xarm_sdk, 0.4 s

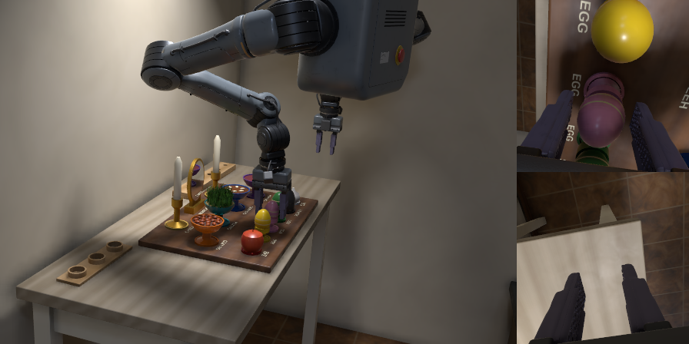R 279 -481 115, 0 0 -100, -97 -26 0, 38. L 162 66 70, -1 -7 -100, 97 25 -3, 57. Base. Camera -578 1336 634, 50 -81 -30, -84 -54 7
right.set_servo_cartesian([279.4, -480.8, 114.6, 180.0, 0.0, -75.0])
right.set_gripper_position(345)
left.set_servo_cartesian([161.9, 66.5, 70.0, -178.5, 3.9, 104.7])
left.set_gripper_position(520)
base.move(0.0, 0.0, 0.0)

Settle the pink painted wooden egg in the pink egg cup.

right.set_servo_cartesian([279.4, -480.8, 114.7, 180.0, 0.0, -75.0])
left.set_servo_cartesian([161.8, 66.2, 87.3, -178.5, 3.9, 104.7])
base.move(-0.2, 0.2, 0.0)
